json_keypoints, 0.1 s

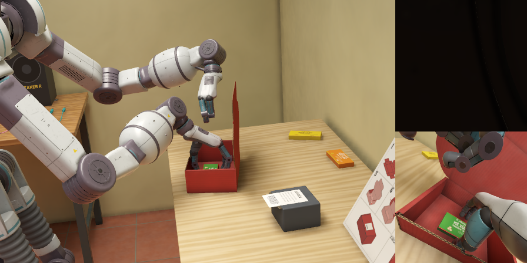R 632 145 32, 0 1 -100, 99 -11 0, 71, tips 22 10 153, 30 102 155, 5 102 155. L 639 277 164, 0 0 -100, 13 99 0, 26, tips 24 -26 133, 25 -90 135, 9 -55 93. Base. Camera 641 -1610 823, -2 94 -35, 100 -1 -8
{"right": {"points": [632.4, 144.2, 151.9, 587.1, 150.1, 32.0, 677.6, 140.2, 31.9], "thumb": [21.7, 10.5, 153.4], "index": [30.0, 101.7, 154.6], "middle": [5.5, 102.2, 154.9]}, "left": {"points": [638.9, 276.7, 283.8, 641.9, 299.3, 163.8, 636.1, 253.8, 163.8], "thumb": [24.2, -26.1, 133.0], "index": [24.8, -90.0, 135.3], "middle": [8.7, -54.7, 92.9]}, "base": [0.0, 0.0, 0.000]}

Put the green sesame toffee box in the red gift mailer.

{"right": {"points": [626.3, 144.3, 203.9, 580.5, 150.2, 84.0, 672.1, 140.2, 83.9], "thumb": [20.7, 10.5, 152.4], "index": [30.0, 101.9, 154.6], "middle": [5.5, 102.3, 154.9]}, "left": {"points": [638.6, 276.7, 284.6, 641.8, 299.1, 164.6, 636.1, 253.9, 164.6], "thumb": [24.2, -25.9, 133.0], "index": [24.3, -89.7, 135.2], "middle": [8.7, -54.9, 92.5]}, "base": [0.0, -0.1, 0.000]}
